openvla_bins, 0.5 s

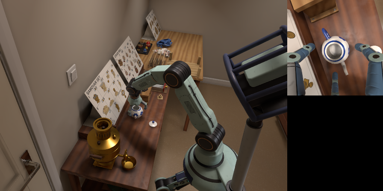R -55 84 1450, 1 55 83, 46 74 -49, 115, tips 0 -66 147, 56 33 147, -57 33 147. Base. Camera 1039, 6 -79 -61

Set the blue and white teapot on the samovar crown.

129 147 157 128 128 128 207 128 128 128 128 128 128 128 128 128 128 128 128
